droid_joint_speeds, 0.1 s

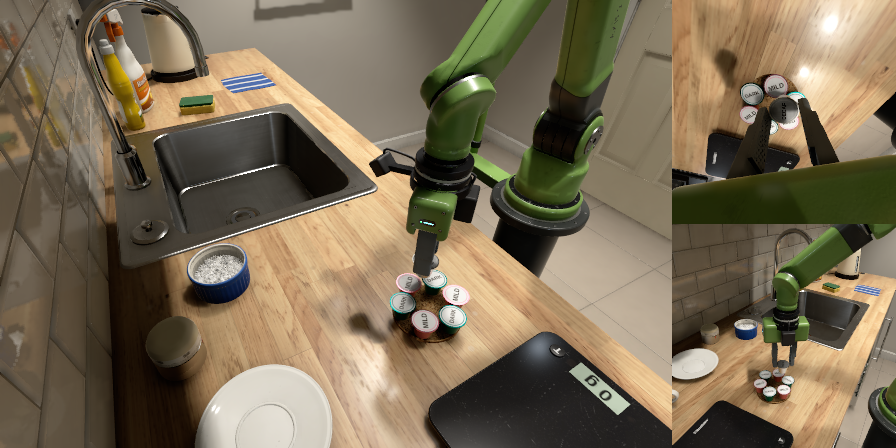R joints -12 15 118 -15 55 -132, 320 67 79, 0 -1 -100, -76 -65 1, 36. Camera 591 347 457, -33 -69 -64, -89 45 -2

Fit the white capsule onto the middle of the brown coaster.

[-0.18, 0.14, -0.10, 0.02, -0.05, 0.05, 0.70]
